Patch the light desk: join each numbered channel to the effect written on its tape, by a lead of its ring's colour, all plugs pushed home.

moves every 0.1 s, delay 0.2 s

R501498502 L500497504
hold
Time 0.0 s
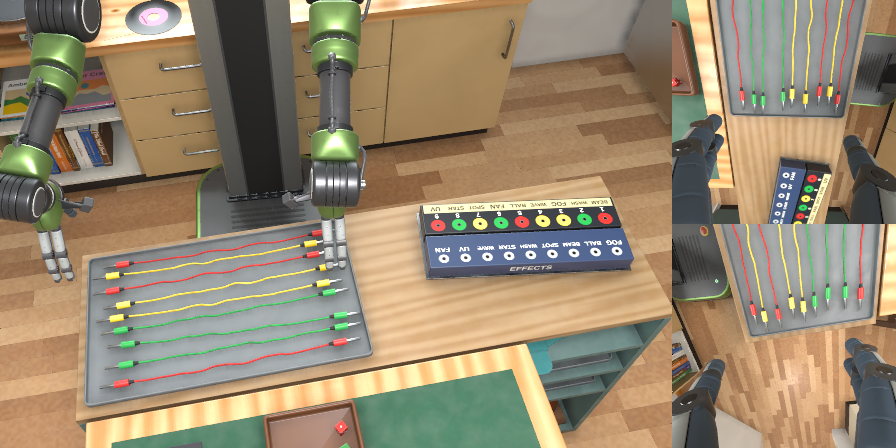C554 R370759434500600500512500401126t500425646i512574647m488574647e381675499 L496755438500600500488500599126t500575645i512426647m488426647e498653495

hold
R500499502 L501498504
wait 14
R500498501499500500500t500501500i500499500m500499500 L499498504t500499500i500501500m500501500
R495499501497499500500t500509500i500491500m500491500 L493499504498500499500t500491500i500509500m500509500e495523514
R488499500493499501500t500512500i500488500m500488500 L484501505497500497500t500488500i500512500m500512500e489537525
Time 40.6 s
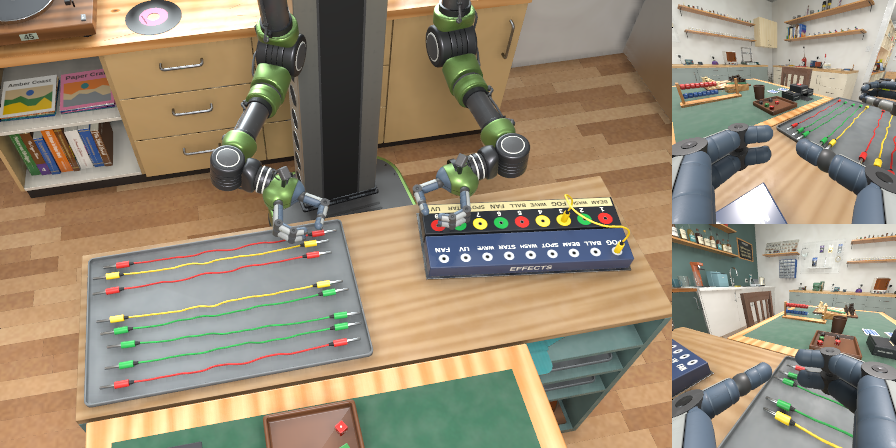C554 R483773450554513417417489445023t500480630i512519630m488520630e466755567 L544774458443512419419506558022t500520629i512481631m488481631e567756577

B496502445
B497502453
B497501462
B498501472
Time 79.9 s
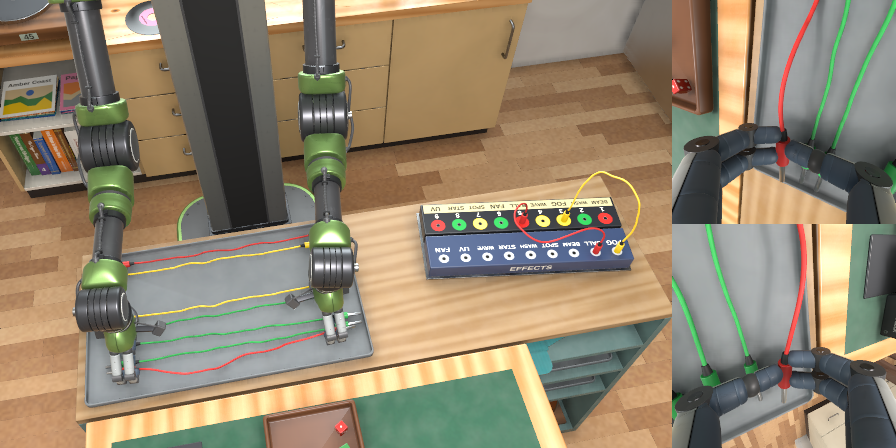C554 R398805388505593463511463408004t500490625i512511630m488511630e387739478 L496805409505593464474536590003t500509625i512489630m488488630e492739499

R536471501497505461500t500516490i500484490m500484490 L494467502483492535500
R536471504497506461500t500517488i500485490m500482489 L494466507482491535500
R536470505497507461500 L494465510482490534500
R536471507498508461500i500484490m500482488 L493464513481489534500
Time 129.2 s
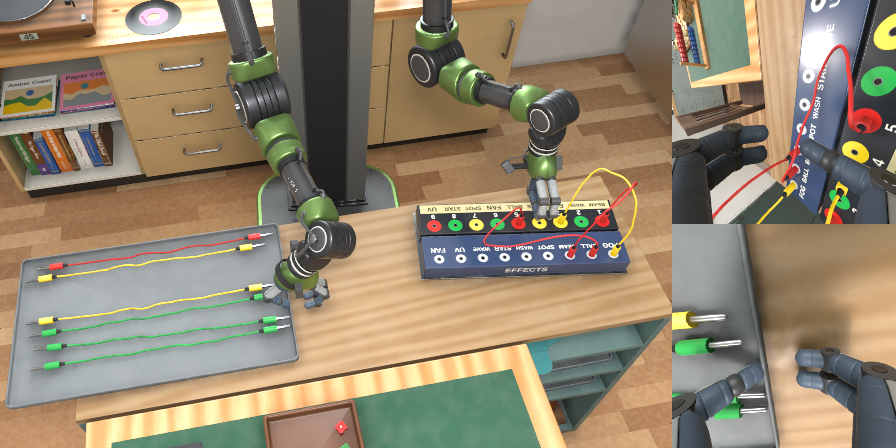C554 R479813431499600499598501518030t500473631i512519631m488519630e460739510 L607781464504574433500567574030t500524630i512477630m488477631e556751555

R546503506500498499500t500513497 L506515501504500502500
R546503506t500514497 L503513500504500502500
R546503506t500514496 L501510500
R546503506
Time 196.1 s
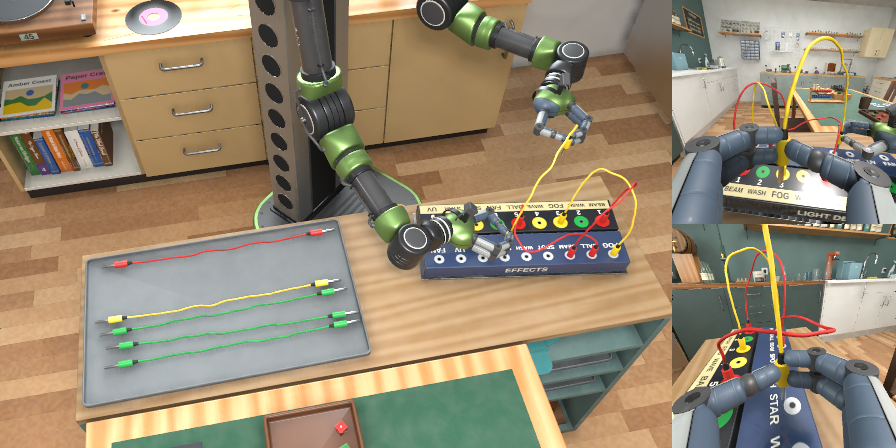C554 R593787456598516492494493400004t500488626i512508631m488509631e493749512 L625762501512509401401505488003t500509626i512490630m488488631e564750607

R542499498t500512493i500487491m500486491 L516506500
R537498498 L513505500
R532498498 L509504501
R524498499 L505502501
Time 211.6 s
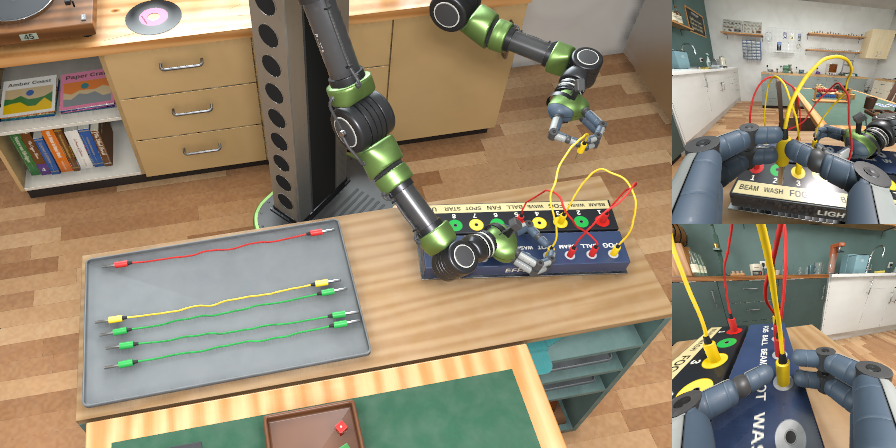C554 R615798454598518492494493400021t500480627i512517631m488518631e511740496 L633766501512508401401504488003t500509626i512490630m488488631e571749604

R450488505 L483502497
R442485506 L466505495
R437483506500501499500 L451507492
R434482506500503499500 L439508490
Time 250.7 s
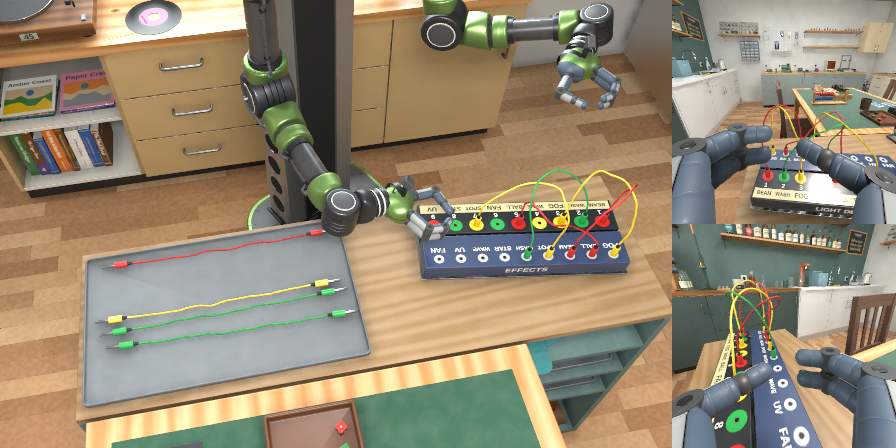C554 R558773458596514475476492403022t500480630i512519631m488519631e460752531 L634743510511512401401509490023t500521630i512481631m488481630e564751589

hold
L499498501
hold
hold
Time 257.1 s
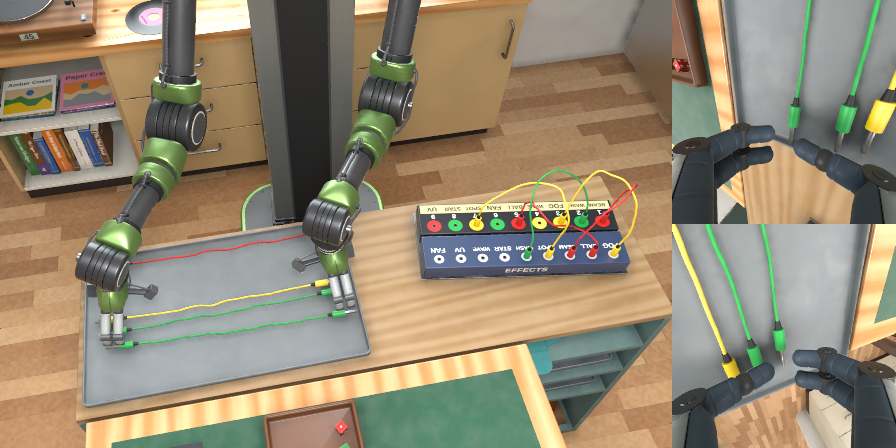C554 R387803408489593464515466407018t500482630i512517630m488517630e417741496 L502803426519588456486547587018t500518629i512483631m488483631e525744517

R510513496508500502500 L493515495516500502500
R511516496510500502500 L492517494519500503500
R510517496511500502500 L493517494520500504500
R508516497513500502500 L495516495520500504500
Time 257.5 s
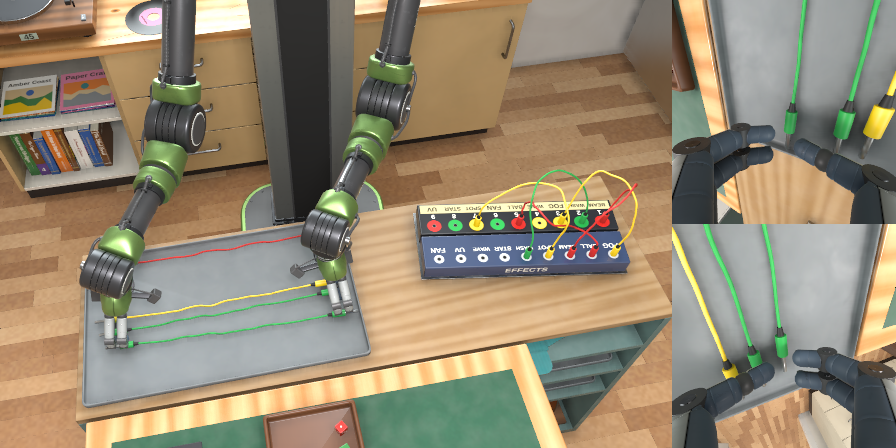C554 R388806408488594469515471406018t500482630i512517630m488517630e418739492 L501806425518592465486538591018t500518629i512483631m488483631e523741510

R506514498515500502500 L497514497519500503500
R504511498514500502500 L499511499517500503500
R502508500512500502500 L500508500513500502500
R501504501508500502500 L501504502509500502500
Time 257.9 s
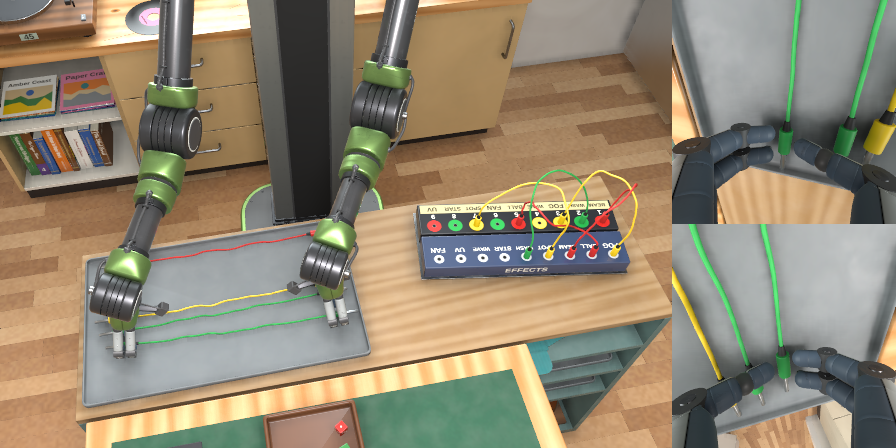C554 R391811406486597481516484403018t500482630i512517630m488517630e418732482 L499811424515598485485518597018t500518629i512483631m488483631e519731495

hold
hold
Rt500499501
Rt500498501
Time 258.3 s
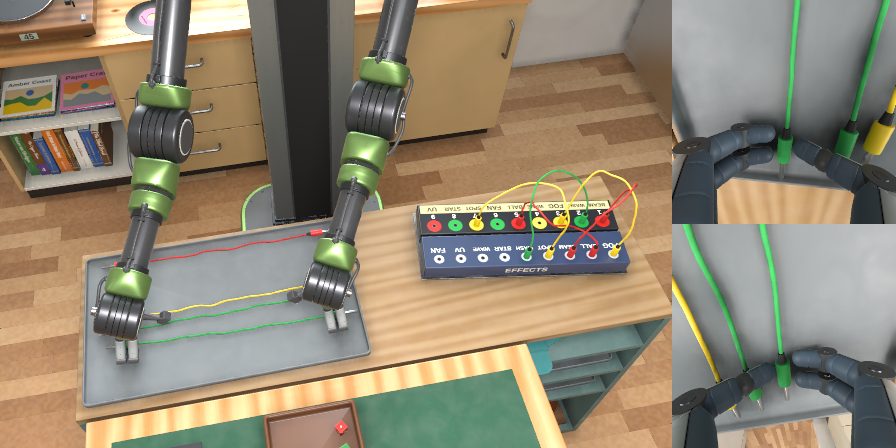C554 R391813406484598492516495401017t500483629i512517630m488517630e417723472 L498813424513599496485506599017t500517629i512483631m488483631e517720483

hold
Rt500502501i500497500m500497500 Lt500498501i500504500m500504500
Rt500504501i500495500m500496500 Lt500496501i500506500m500505500
R500501502m500496501 Lm500505500
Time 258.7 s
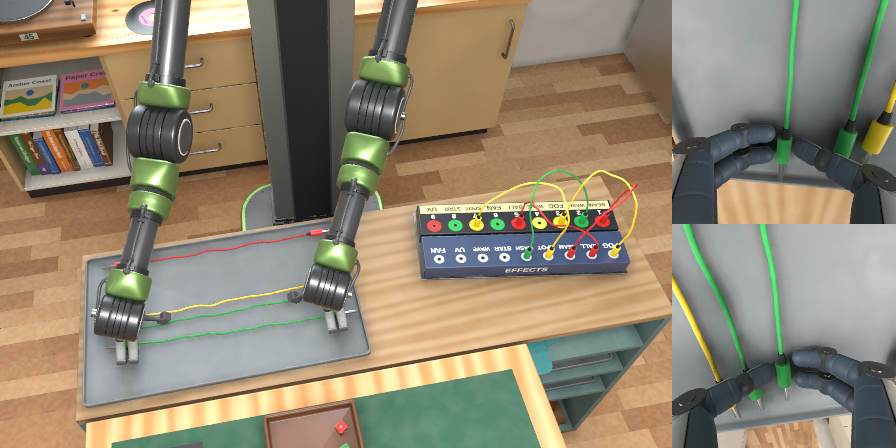C554 R391813406483598493516495401017t500483629i512517630m488517630e417723471 L498813424513599497485505599017t500517629i512483631m488483631e517719482

Rt500504500i500495500m500496500 L502501501t500496501i500506500m500505500
Rt500505500i500495500m500495500 Lt500499500i500501499m500501500
Rt500500501i500500501m500499500 L502502500t500492495i500506496m500506496
R501502500t500507496i500495497m500495497 L502503500t500484489i500512492m500511493
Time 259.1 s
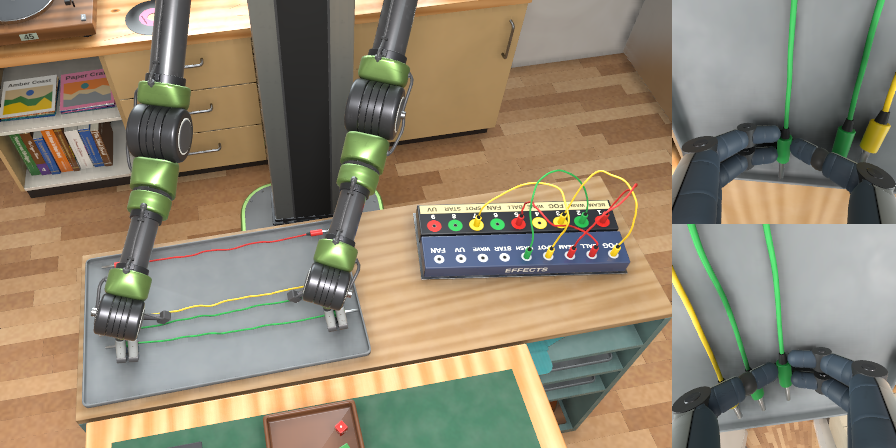C554 R391813407483598493516495401010t500486629i512512631m488513631e417723471 L498813424513599497485505599009t500514630i512488632m488488631e517719482

Rt500515489i500489493m500489493 Lt500479483i500517489m500516489
Rt500521483i500484489m500484490 L501501501t500481486
Rt500519485 Lm500516490
Rt500517488m500484490 Lt500484489
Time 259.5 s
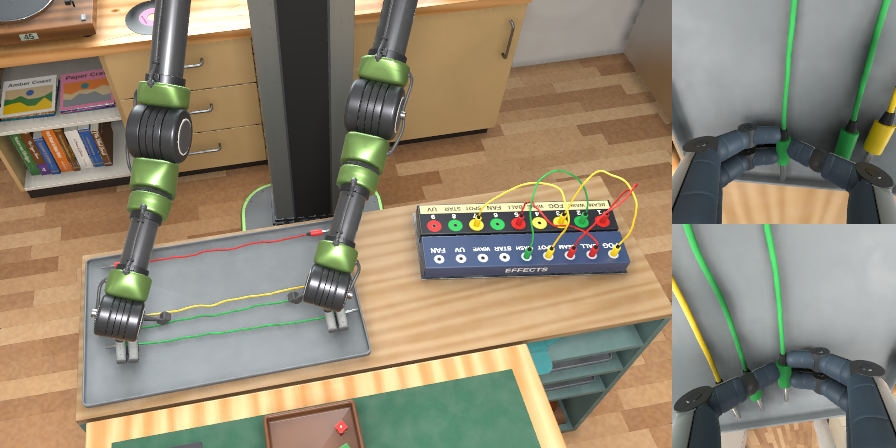C554 R391814406483598493516495401006t500489627i512511630m488512630e417722471 L498814424513599497485505599005t500511626i512489630m488489630e517717481

hold
hold
R501498501497500499500 L500498501496500499500
R502494502494500499500 L500494502492500499500
R505487502489500497500 L499487502486499499500
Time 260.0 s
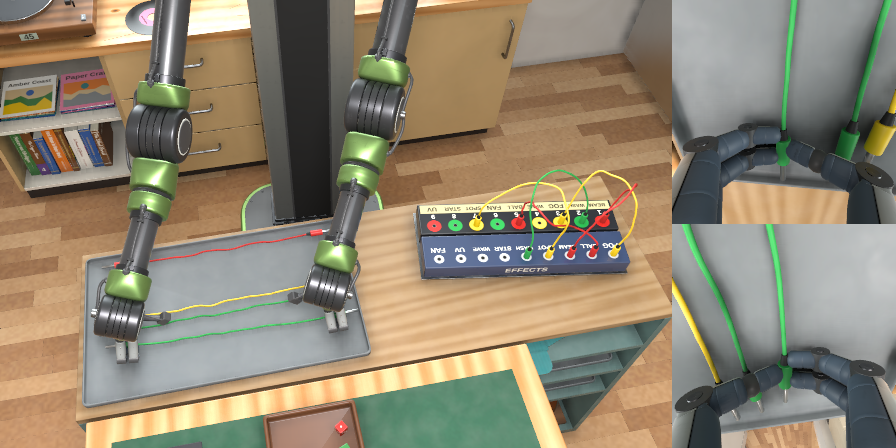C554 R391814406484598492516495401004t500490625i512511629m488512630e417722471 L498814424513599497485505599004t500510626i512489630m488489630e517717481

R511480501485501495500 L500479502481497501500
R521476497481502489500 L504475500480493507500t500483488
R532476492480504483500 L509473496481489514500
R545477488480505476500 L515472493485485523500
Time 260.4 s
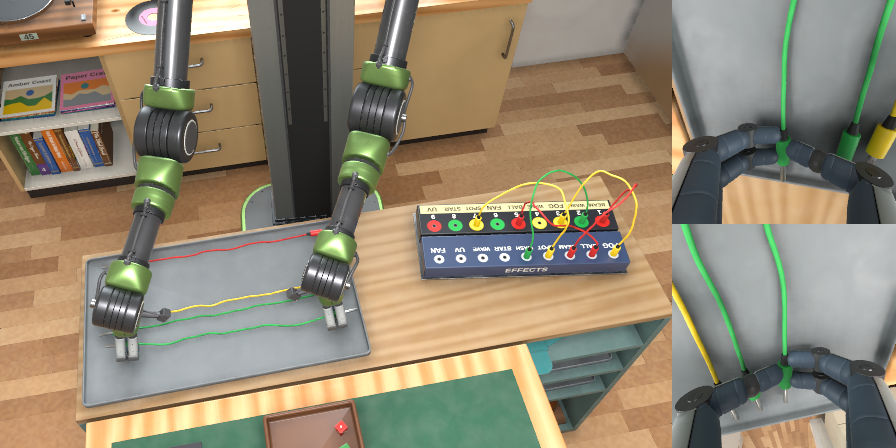C554 R392811405486598484516486402004t500491625i512511630m488512630e418731480 L498811423513598486484516597004t500510626i512489630m488489630e519730493

R554477486481506472500 L521471491487483529500
R562473489482506468500 L526465494488482533500
R566469495483506466500 L531459499487482534500
R570464503485506464500 L535451506485482534500
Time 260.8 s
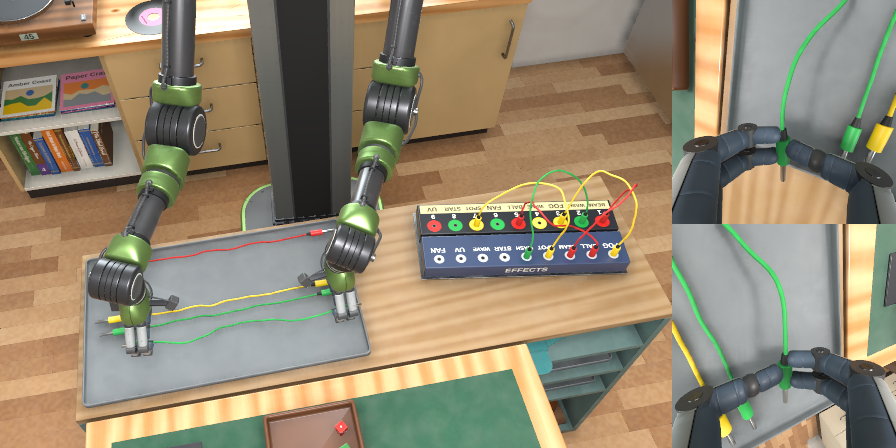C554 R404804402505593465506464407004t500491625i512511630m488512630e419738490 L501803421498595470467528590004t500510626i512489630m488489630e527740506

R572460510487506463500 L537446512483483533500
R573458517490506463500 L539442517481483531500
R573456521492505464500 L540439521481484529500
R572456525494505464500 L541437524480484527500
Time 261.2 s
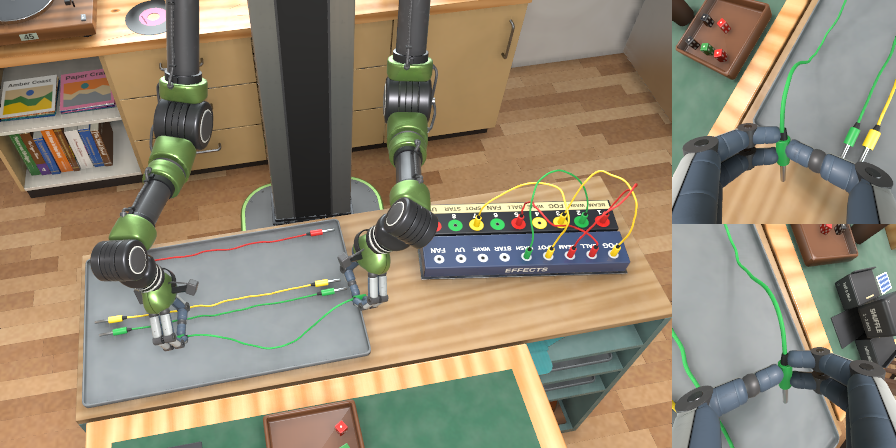C554 R425794401533579449484451414004t500491625i512511630m488512630e421743499 L510790421473585454441524577004t500510626i512489630m488489630e537746519

R571456528496504465500 L542436526479485525500
R570456531498503465500 L542436528478486524500
R570455533500502465500 L541436529478487522500
R569455534501501466500 L541435530478487520500
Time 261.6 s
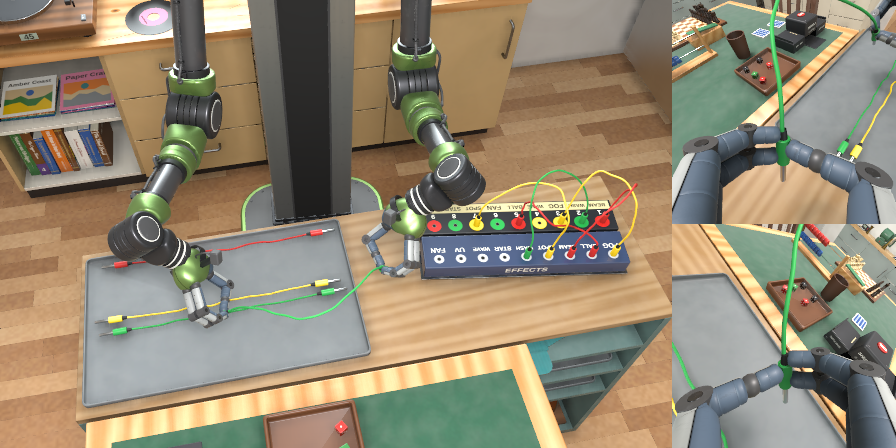C554 R448781407555559441461455419004t500491625i512511630m488512630e424748511 L522771427461563433423518562004t500510626i512489630m488489630e541751536

R568455535502500466500 L541435530477488519500
R565457535503499468500 L540436530477488517500
R560459533504499470500 L537441529479489515500
R549466528503499476500 L530451524482491512500
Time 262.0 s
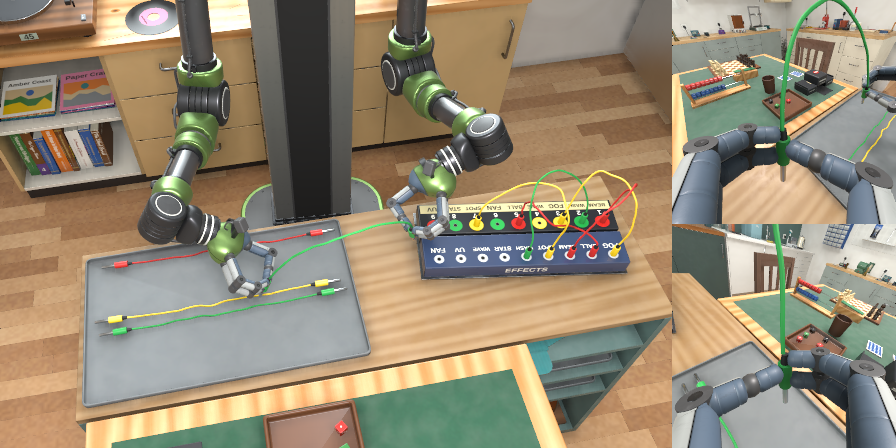C554 R469767417571536440446472420004t500491625i512511630m488512630e427750522 L534750435460537416412512547004t500510626i512489630m488489630e539752550

R537474521503499482500 L523463518487494509500
R522484513501499488500 L513477511491496505500
R511492507 L507488506
R504497503500499497500 L502495503498499501500
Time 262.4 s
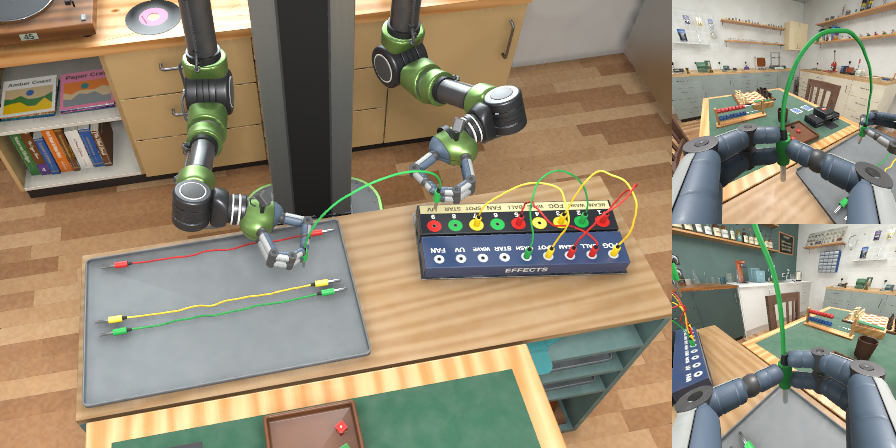C554 R486755426579518441442490419004t500491625i512511630m488512630e429751530 L545733443465514407407507536004t500510626i512489630m488489630e535752556

R501499502
hold
L500500501
hold
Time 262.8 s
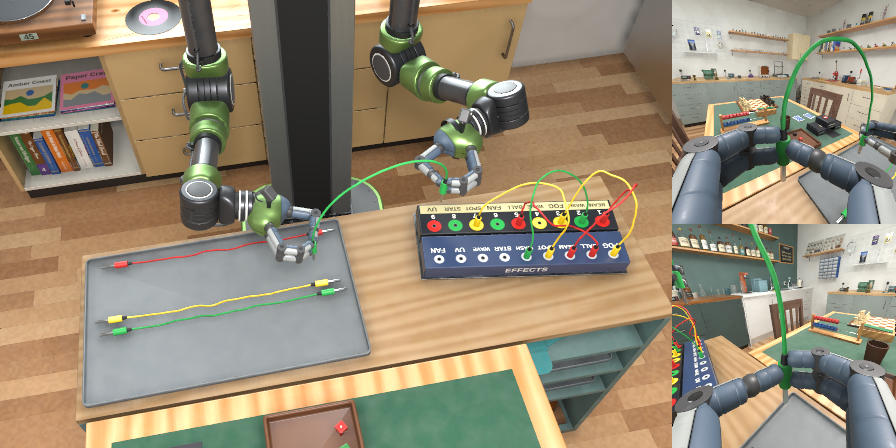C554 R489753427580514442442494419004t500491625i512511630m488512630e429752531 L546730444467509406406506534004t500510626i512489630m488489630e534752557

hold
hold
R499500501
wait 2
B500500503
B500502513
B499503527
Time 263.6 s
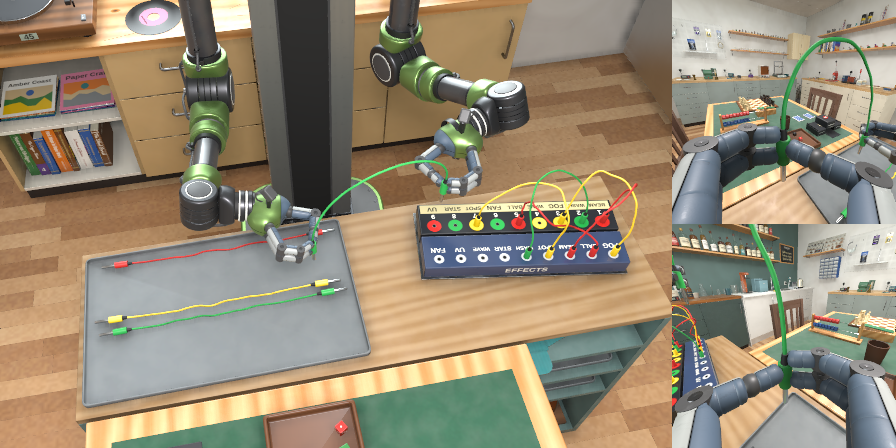C554 R489753427580514442442494419004t500491625i512511630m488512630e429752531 L547731444467509406406506534004t500510626i512489630m488489630e534752557

B499505542
R501499501 B499506555
B498507565
B498507572
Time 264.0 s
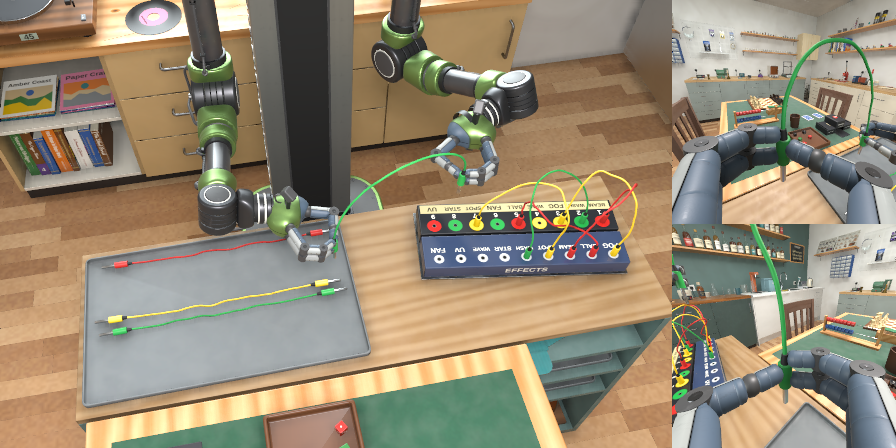C554 R502753429585514449449494414004t500491625i512511630m488512630e432752528 L558731450475509404403506525004t500510626i512489630m488489630e535752561

B498508576
B498508578
B497508575
B498507570
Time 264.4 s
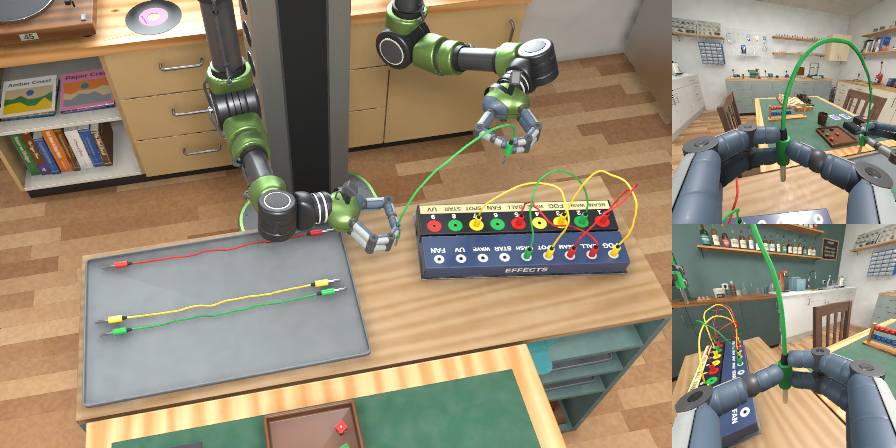C554 R533753437594514468468494405004t500491625i512511630m488512630e443752520 L583731470496509401400506505004t500510626i512489630m488489630e538752573

B499507562
B499505552
B499504539
B499502525
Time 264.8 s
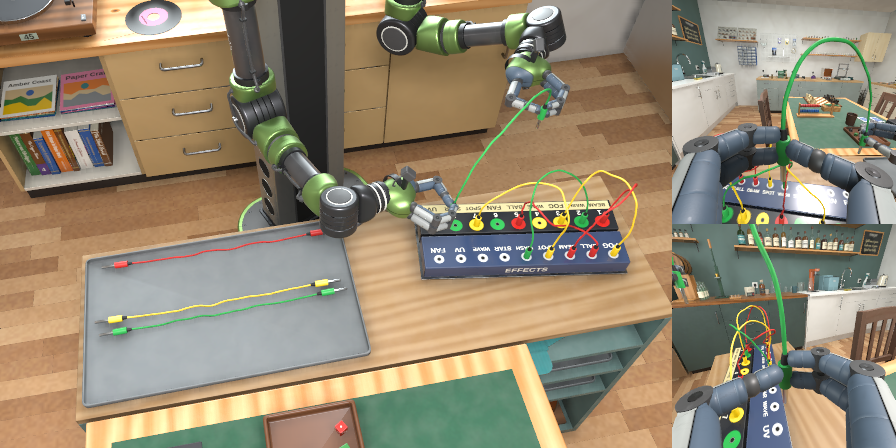C554 R559753451598514486487494401004t500491625i512511630m488512630e456752515 L602731493515509402401506486004t500510626i512489630m488489630e538752585

hold
hold
hold
hold
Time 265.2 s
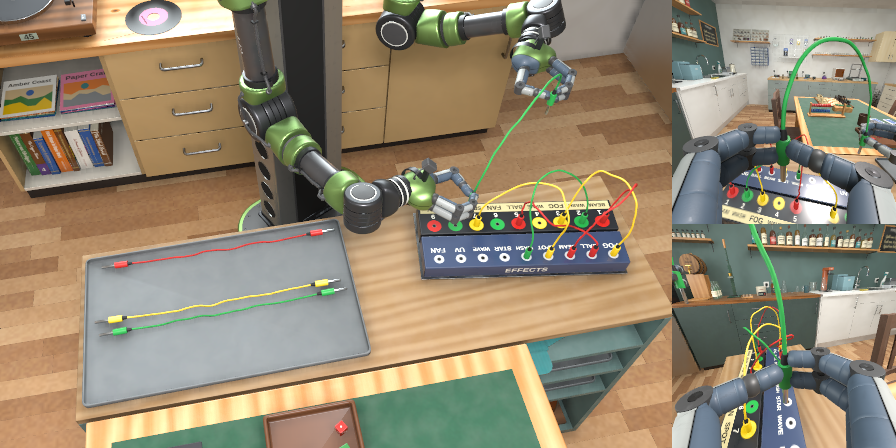C554 R567753457599514493493494400004t500491625i512511630m488512630e461752513 L607731501521509403402506480004t500510626i512489630m488489630e537752590

hold
hold
hold
hold
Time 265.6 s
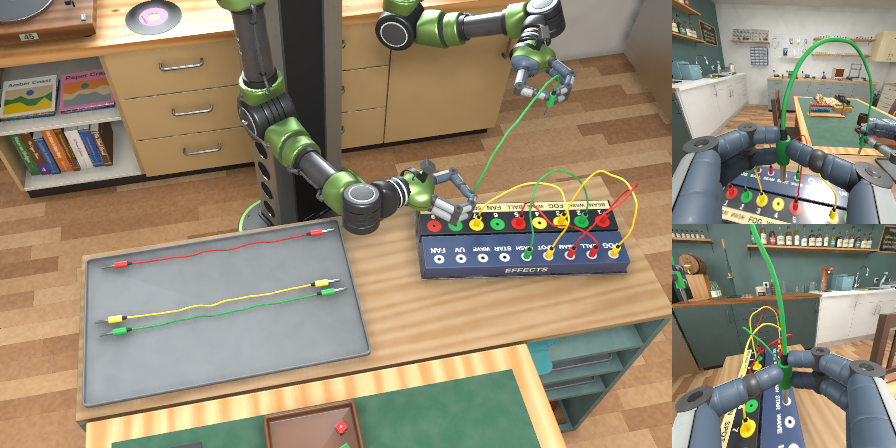C554 R566753456599514492493494400004t500491625i512511630m488512630e461752513 L607731500521509403402506480004t500510626i512489630m488489630e537752590

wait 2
R501506501 L499504501
R503515501 L499511501
R506531500499500500500 L499522500
R509544500 L499533500500500499500
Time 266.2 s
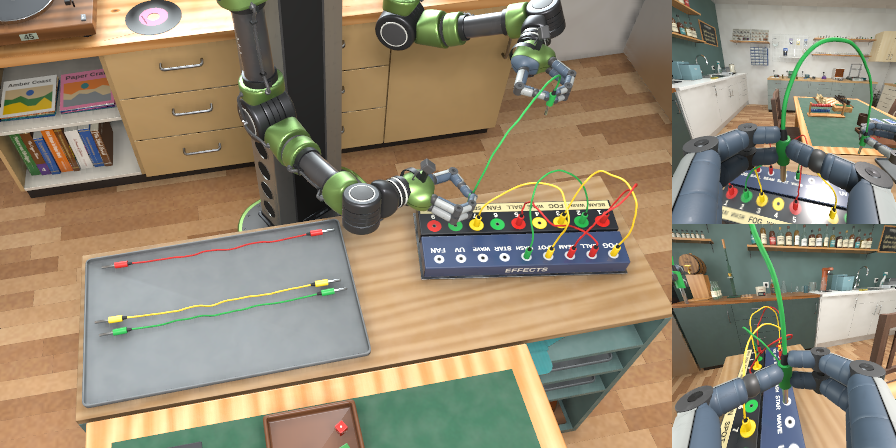C554 R566754456599514492493494400004t500491625i512511630m488512630e461752513 L607731500521509403402506480004t500510626i512489630m488489630e537752590

R515553499498500501500 L499542500501500499500
R521555500 L499548500
R532548499 L499550500501500499500
R541540498499500501500 L499551500501500499500
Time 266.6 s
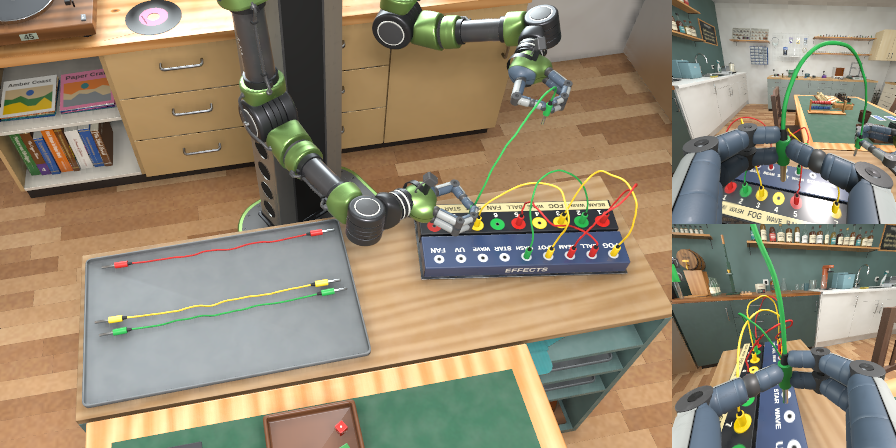C554 R569765456599514492493493400004t500491625i512511630m488512630e462751512 L607739500521509403402506480004t500510626i512489630m488489630e535751591

R547530497 L499550500
R547524497 L499547500501500499500
R539522498 L499538500
R529521499 L499528500501500499500
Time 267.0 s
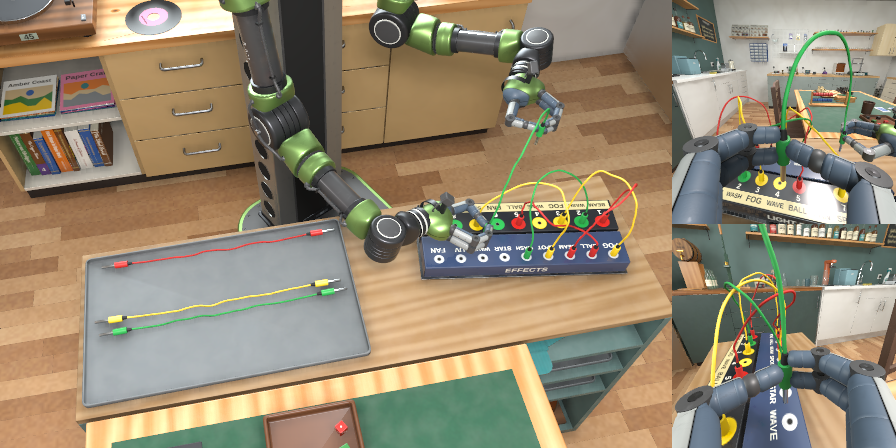C554 R580779455599514492493492401004t500491625i512511630m488512630e469750505 L607755500521510403402508480004t500510626i512489630m488489630e533751592

R518519500
R510514500
R505508500 L499502501
hold
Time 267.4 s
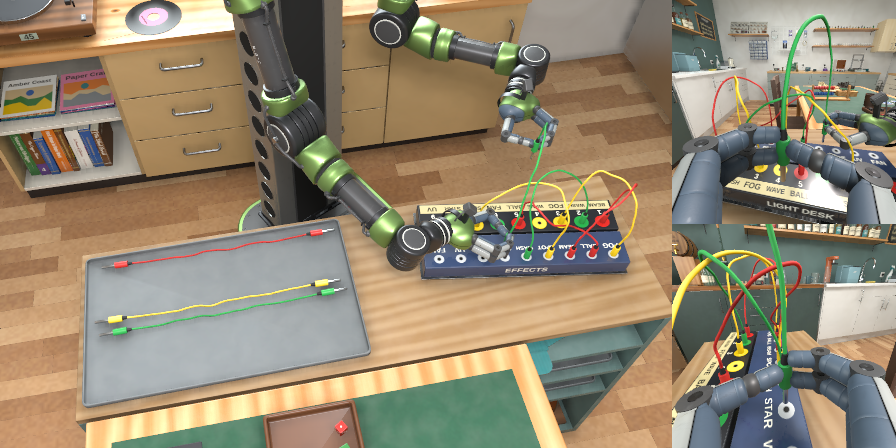C554 R591786455599515492493492401004t500491625i512511630m488512630e477747499 L607765500521510403402509480004t500510626i512489630m488489630e533751592

hold
hold
hold
hold
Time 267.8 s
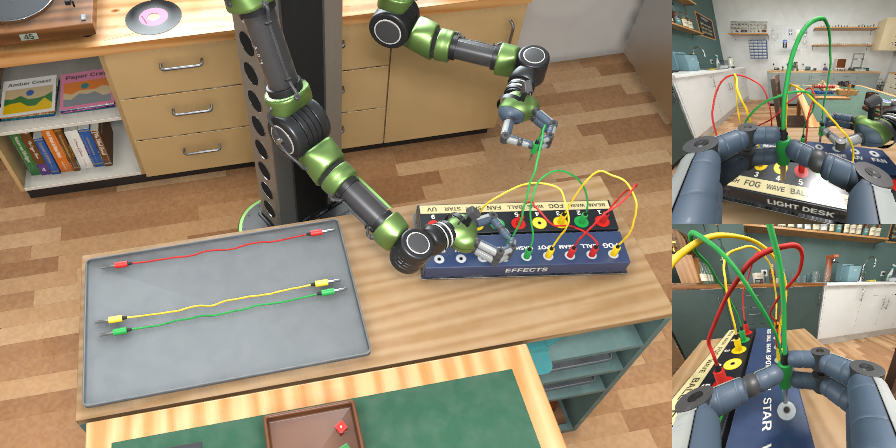C554 R593788454599515492493492401004t500491625i512511630m488512630e479747498 L607766500521510403402509480004t500510626i512489630m488489630e533751592

hold
L498499500
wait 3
L499499500
hold
hold
R499501501
R499503500
R499505500
